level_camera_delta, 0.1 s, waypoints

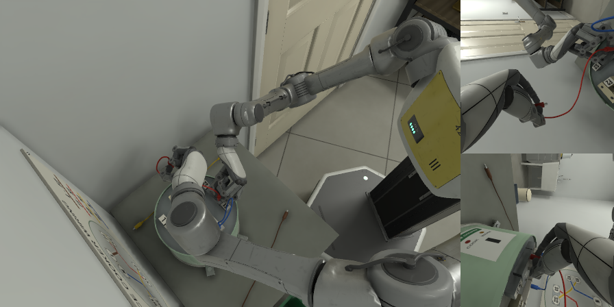R -53 898 305, -55 54 -64, 74 -4 -67, 0, tips 18 41 121, 19 61 122, 7 48 68, -11 47 60. L -154 704 326, -70 55 46, -55 0 -84, 0, tips 18 -38 123, 19 -61 124, 7 -48 72, -11 -45 64. Base. Camera 1820, -2 90 45, 100 2 0

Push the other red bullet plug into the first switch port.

R500500499500500500500t505533480i508468476m500499501r500500500 L500500500500500500499t499496498i501503499m500500500r500499499 B500500500
